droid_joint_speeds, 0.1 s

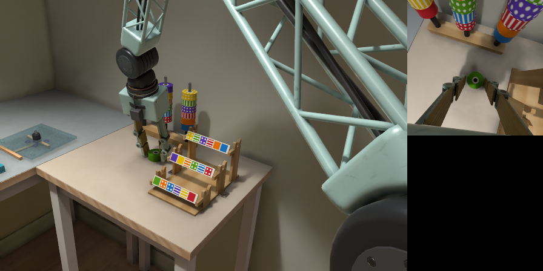R joints 30 55 95 -31 23 77, 764 -502 33, 5 -26 -97, -98 -18 0, 60. Torso joints 182. Base. Camera 100 252 596, 48 -76 -44, -83 -56 7

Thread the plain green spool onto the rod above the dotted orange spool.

[0.00, 0.01, -0.01, 0.01, 0.00, -0.01, 0.73, 0.000, 0.000, 0.000, 0.00]
